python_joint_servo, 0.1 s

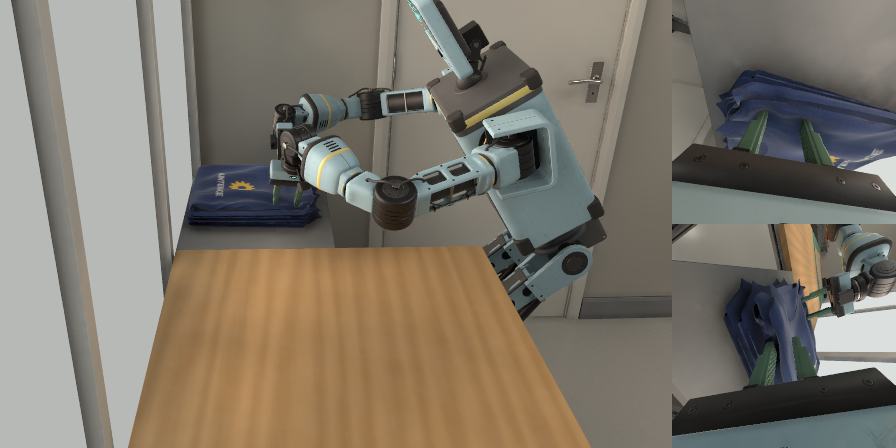R joints 102 38 -70 66 -39 68 8, 627 -132 78, -3 94 -35, -1 35 94, 24. L joints 109 28 -67 83 80 -84 146, 624 106 68, 16 -33 -93, 99 11 13, 45. Torso joints 321. Base. Camera 610 1840 874, -6 -89 -45, -100 5 3
right.servo_j([1.780, 0.655, -1.225, 1.146, -0.689, 1.187, 0.141])
right.gripper.move(0.024)
left.servo_j([1.898, 0.495, -1.161, 1.448, 1.403, -1.465, 2.541])
left.gripper.move(0.045)
torso.move(0.321)
base.move(0.000, 0.000, 0.000)

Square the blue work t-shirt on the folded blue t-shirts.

right.servo_j([1.779, 0.665, -1.220, 1.133, -0.685, 1.209, 0.130])
